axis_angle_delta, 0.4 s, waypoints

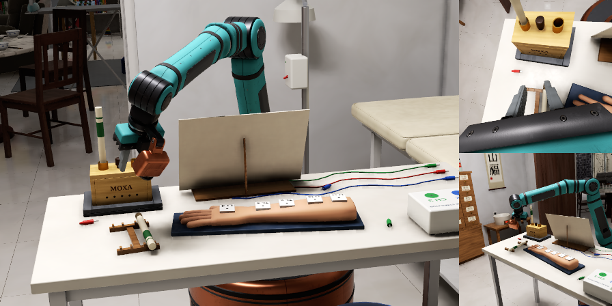R 694 -231 164, -28 -38 -88, -71 70 -8, 36. Camera 2256 375 698, -93 -21 -30, -21 98 -3

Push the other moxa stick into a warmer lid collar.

position: 6.1 4.6 -8.6; rotation: 0.64 -0.60 -0.48 31.6
